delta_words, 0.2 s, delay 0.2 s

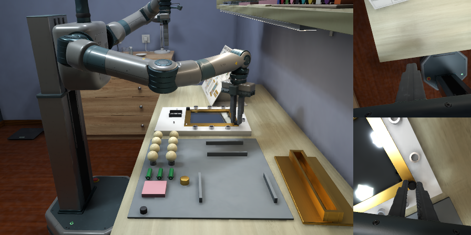R 238 463 1155, 0 100 0, 76 0 -64, 18. L -65 210 1751, 0 100 0, -5 0 -100, 0. Base. Camera 512, -1 36 93, 100 3 0

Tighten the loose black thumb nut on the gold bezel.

R away 1 ccw 36 open 15 L right 0 open 1 B500500500
